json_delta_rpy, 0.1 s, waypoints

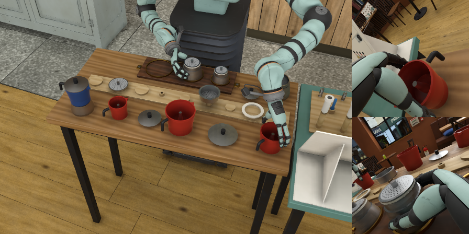R 375 12 839, 23 93 -28, 97 -24 0, 71, tips 13 -2 105, 18 80 106, 3 84 105. L 646 354 864, 0 0 -100, -77 -64 0, 81, tips 13 16 101, 18 -94 101, 3 -94 103. Base. Camera 1501 292 1788, -66 -20 -73, -28 96 -1

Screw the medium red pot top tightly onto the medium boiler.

{"right": {"position": {"x": 0.4, "y": 0.1, "z": 0.1}, "rotation": {"roll": 0.1, "pitch": 0.1, "yaw": -0.1}, "grip": 0.69, "thumb": {"thumb_x": 0.6, "thumb_y": 32.1, "thumb_z": -1.9}, "index": {"index_x": -0.9, "index_y": -18.1, "index_z": 0.3}, "middle": {"middle_x": 0.1, "middle_y": -13.6, "middle_z": 0.0}}, "left": {"position": {"x": -0.5, "y": -0.6, "z": -0.2}, "grip": 0.98, "thumb": {"thumb_x": 0.0, "thumb_y": -10.7, "thumb_z": 4.1}, "index": {"index_x": 0.0, "index_y": 11.1, "index_z": 4.1}, "middle": {"middle_x": 0.0, "middle_y": 11.3, "middle_z": 2.1}}, "base": {"forward": 0.3, "left": -0.9, "turn_left": 0.0}}
